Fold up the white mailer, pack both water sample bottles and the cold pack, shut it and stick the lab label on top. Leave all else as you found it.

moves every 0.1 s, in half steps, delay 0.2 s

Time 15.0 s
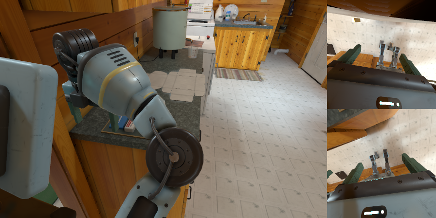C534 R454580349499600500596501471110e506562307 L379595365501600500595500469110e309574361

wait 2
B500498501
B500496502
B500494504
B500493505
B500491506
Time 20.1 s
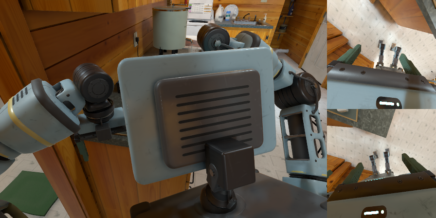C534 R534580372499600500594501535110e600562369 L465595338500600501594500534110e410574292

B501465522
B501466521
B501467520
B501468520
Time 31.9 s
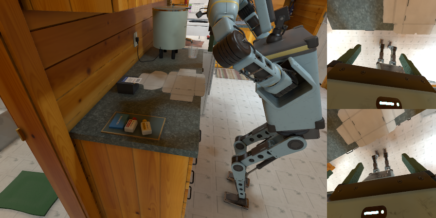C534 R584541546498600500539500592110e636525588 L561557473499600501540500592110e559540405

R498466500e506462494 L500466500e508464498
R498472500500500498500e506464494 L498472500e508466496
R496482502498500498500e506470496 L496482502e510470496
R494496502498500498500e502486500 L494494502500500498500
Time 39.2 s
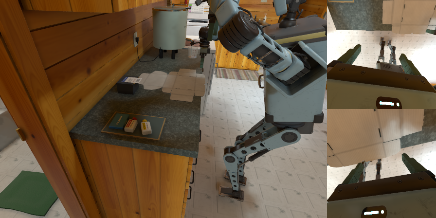C534 R569613567500600500520500598110e631560611 L557546474499600501540499591110e558528407

B555492501
B548493501
B536494500
B522497500
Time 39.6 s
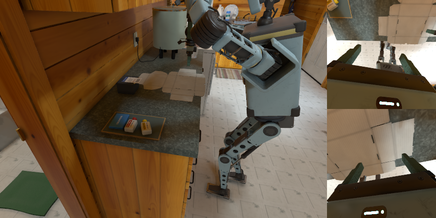C534 R547614580500600500520500598110e611560623 L535547488500600501540499592110e538528419

hold
hold
hold
hold
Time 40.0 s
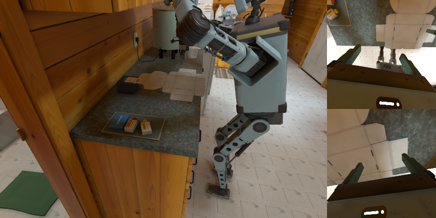C534 R537614586501600499519501598110e601560629 L525547494500600500540500592110e528528425

hold
hold
hold
hold
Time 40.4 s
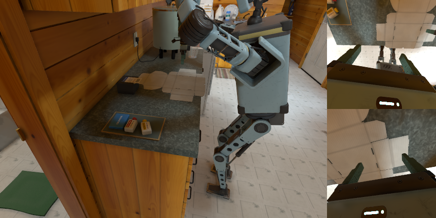C534 R539614585500600500519500598110e602560628 L527546493500600501540499592110e529528424

hold
hold
R490514472494500498478
R482524444490500494460
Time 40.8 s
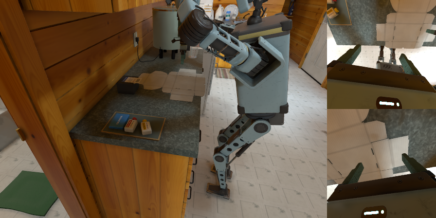C534 R539614585500600500519500598110e602560628 L527546493500600501540499592110e529528424

R478530430488498494460
R476528432488498494460
R478530434488500494465
R478530434488500494460e464520464
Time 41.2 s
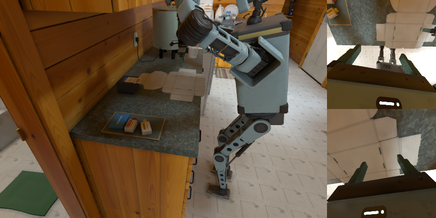C534 R536618576503600494519506598078e596563624 L527546493500600501540499592110e529528424

R478530434488500494472e464520462
R478530434486500494465e466524460
R476530434486500496500e468526458
R478530438488498496500
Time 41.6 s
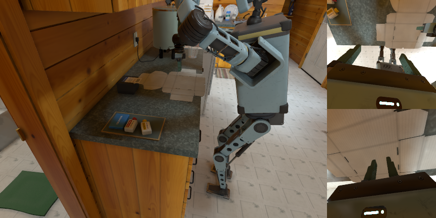C534 R531624561509598485519513597022e587568616 L527546493500600501540499592110e529528424

R488544460
R496552486
R500544500
R500530502
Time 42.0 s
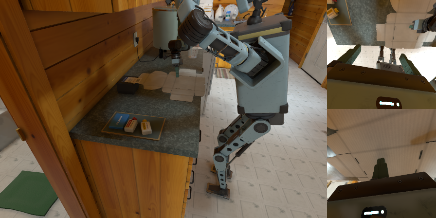C534 R527632549512597477519520596000e581574607 L527546493500600501540499592110e529528424

R500514502
hold
hold
R502506500
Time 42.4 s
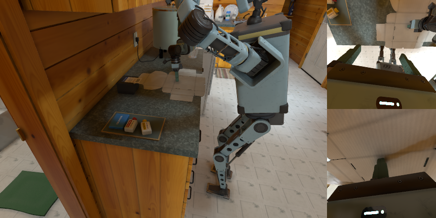C534 R527638549512597477519520596000e582578607 L527546493500600501540499592110e529528424

hold
hold
R496506510
R490506520
R482506538
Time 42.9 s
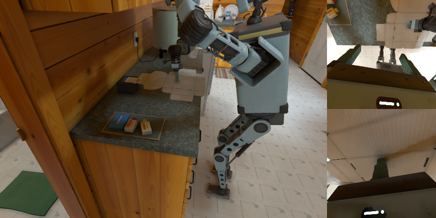C534 R527638549511597477519520596000e582578607 L527546493500600501540499592110e529528424

R476506552 L496508504500500500483
R472506562 L482550518500496500500e504496494
R470508562 L464598532500492500476e500504494
R472508560 L454620538500492500500e486524508
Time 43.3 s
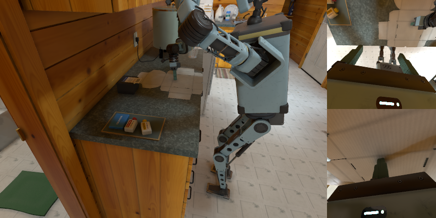C534 R523638557512597477519521596000e582578607 L526548493500600501540499592094e529528424

R472506556 L454624540500492500480e476540516
R476506548 L456622542500492500500
R484502542 L458622540500492500480
R492478550504502500500 L458622540500490500500
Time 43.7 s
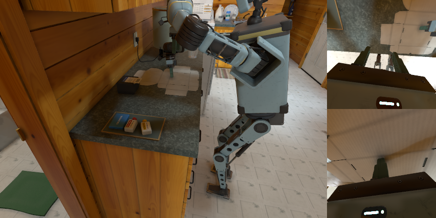C534 R517638568512597477519521596000e582578607 L517573501500600500534500594059e526533425

R498454566508502504500 L456620540500490500481e478552536
R500460590512500506500e522464536 L456618540500492500500e482550540
R504484612516500508500e526474538 L458620538500492502482e484554544
R504496622516502508500e530484536 L458620538500490502500e486558546
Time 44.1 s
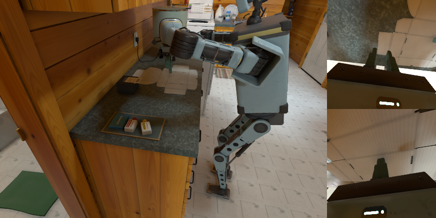C534 R515632579510598480519518597000e583575609 L508599510501600500527500596026e521544433

R504500620516502508500e528490532 L460614538502492502488e490556548
R502500618516500508500e524492528 L466598532502494500500
R502500604514500506500e520494522 L474570524500494500500
R502500584512502506500e514494516 L484538512
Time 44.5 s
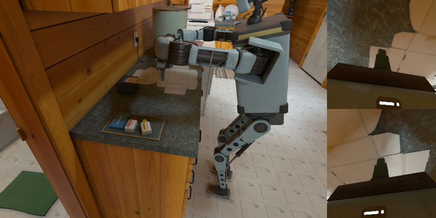C534 R516631605504600492519507598000e589570617 L499624518500600500522500598000e518556443

R502498560510500504500 L494510504
R502498532506500502500 L500500500
hold
hold
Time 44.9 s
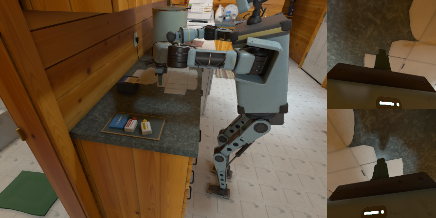C534 R516631622500600500519500598000e592569621 L496631520500600500520500598000e517561447

R498500500
hold
R500500500
R500504500 L500502500
R496518500 L502518506
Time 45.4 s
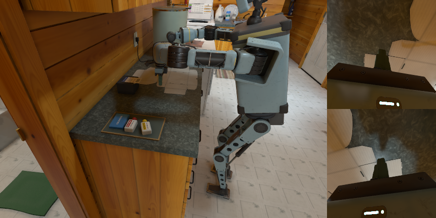C534 R516631622500600500520500598000e592569621 L496631520500600500520500598000e517561447

R492534498 L504534510
R492536496 L504536510
R492526498 L502526508
R494518498 L504518506
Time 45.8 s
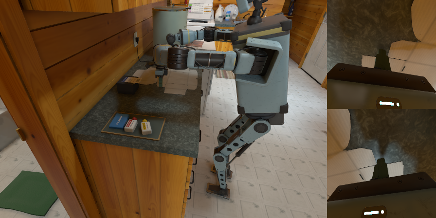C534 R515636622500600500520500598000e591571620 L497636521500600500519500598000e517564449

R498516498 L504512504
L502508502
hold
hold
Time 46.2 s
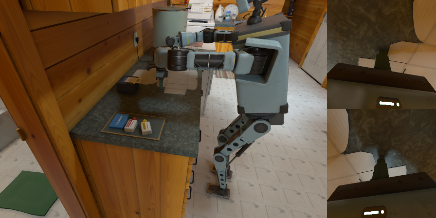C534 R514640621500600500520500598000e590574618 L497639523500600500520500598000e517566450

hold
R496502490500498500500 L500502512500498500500
R494502480500496502500 L502500522500496502500
R494496480502496514500 L502494520504496514500
R498488492504498526500 L500486508506498526500e500474492
R498480490504498532500 L502478510508500532500
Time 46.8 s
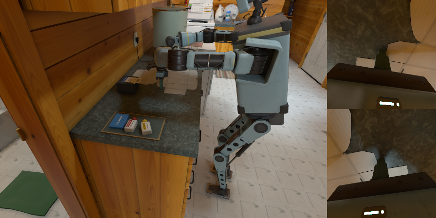C534 R514640620499600500518500598000e590574618 L498639525499600500518500598000e517566452

R498474488502498532500 L504472512510500530500
R498476480486500524500 L504476514522500516500
R494474476468500514500 L504474520534502502500
R490472468460498510500 L506472526540502494500
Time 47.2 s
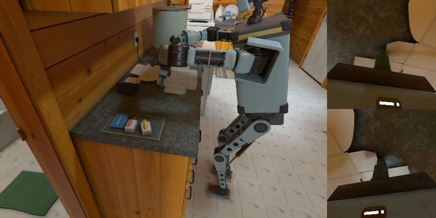C534 R514636620480598505518499598000e600572627 L498636525479598502516501599000e517561450

R492474464458498508500e512506508 L508472532542502492500
R494480462460498506500 L510478536540502490500e502514458
R492484456462496502500 L510480542536502488500
R490486460472494492500 L506482540522504482500
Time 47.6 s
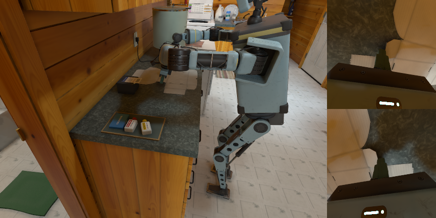C534 R513630617472594482518523596000e605573630 L498630528480594526516477596000e518562439

R492488458482490482500 L506488540510508478500
R492492456490490478500 L506494542502510476500
R492496458494490478500 L506498540498510478500
R492502460498492484500 L508502540498508484500
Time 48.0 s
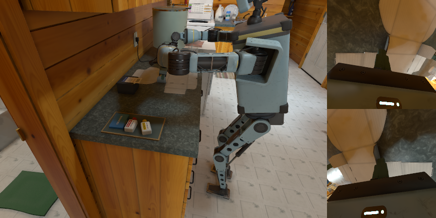C534 R512627607479590462515542590000e600575627 L500626537493590543515459590000e518565438

R492506460498496490500 L510506542500506490500
R494512460 L510514542
R494520460 L508522540e502506542
R494528466 L506528534
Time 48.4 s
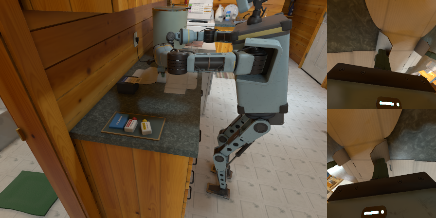C534 R510627599492591458516542589000e591575619 L501627545507591542516458589000e517568448

R494532472 L504530528
R496528480 L502528520
R498522486 L502524512
R498518490 L502518508
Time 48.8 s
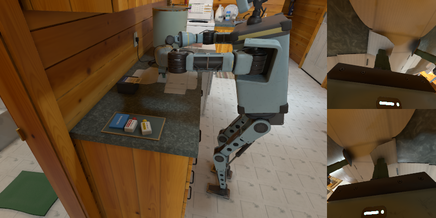C534 R509633591492590458516543589000e590578617 L503632553507590542516457589000e518571456

hold
R500492502 L500492498
R502472512e502478506 L498474488
R504460526e504472510 L494460474
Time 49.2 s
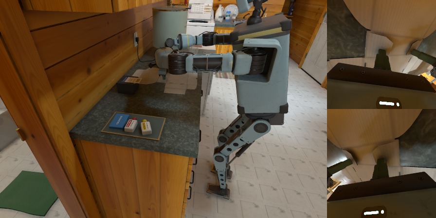C534 R509636589492590458516543589000e589580616 L503636555507590542516457589000e518573458

R508456540 L492456462
R510464550 L490464450
R510470554 L490470448
R506484532 L494482468
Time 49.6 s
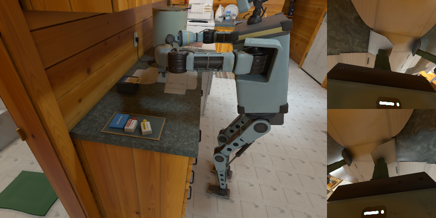C534 R509629594492590458516543589000e590575618 L502628550507590542516457589000e518569453

R502494512 L498494488
hold
hold
hold
